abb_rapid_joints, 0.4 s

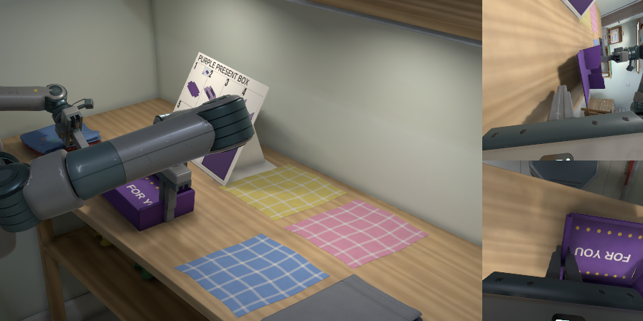R joints 110 36 -118 118 -81 58 -97, 530 -122 818, 2 19 -98, 11 98 19, 9. L joints 75 62 -84 89 -38 70 -2, 573 263 837, -13 -84 -53, -16 -51 85, 0. Torso joints 566. Base. Camera -564 -1524 1754, 64 65 -41, 71 -71 -3
T_ROB_R: MoveAbsJ [110.3,36.4,-118.2,118.5,-81.4,57.7,-97.5], vmax, fine, tool0;
T_ROB_R: g_MoveTo 8.7;
T_ROB_L: MoveAbsJ [75.0,62.2,-84.4,89.3,-38.1,70.1,-1.5], vmax, fine, tool0;
T_ROB_L: g_MoveTo 0.0;
Set_torso [565.7];
Set_base [0.0,0.0,0.0];

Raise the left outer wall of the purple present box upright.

T_ROB_R: MoveAbsJ [109.5,38.7,-117.6,119.2,-82.0,55.7,-98.6], vmax, fine, tool0;
T_ROB_R: g_MoveTo 1.6;
T_ROB_L: MoveAbsJ [73.7,63.1,-84.7,89.9,-36.3,67.7,1.8], vmax, fine, tool0;
T_ROB_L: g_MoveTo 2.7;
